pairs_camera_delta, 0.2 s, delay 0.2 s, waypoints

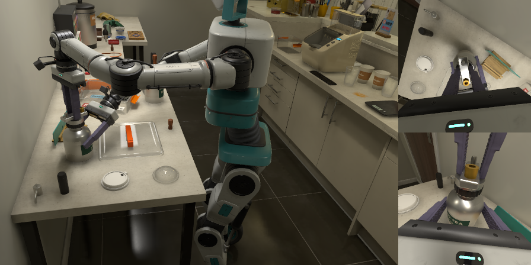R -453 26 1185, -52 73 -44, -83 -33 45, 99. L -445 -66 1134, -6 86 50, -77 -36 52, 29. Base. Camera 1521, 7 -86 -50

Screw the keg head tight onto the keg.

R: position x=-1 y=+0 z=+0 rotation rx=+0.1 ry=+0.4 rz=+0.1 grip=-10 | L: position x=+0 y=+0 z=+0 rotation rx=-2.8 ry=+40.0 rz=+23.6 grip=-28 | base forward=-1 left=+0 turn_left=+0.0
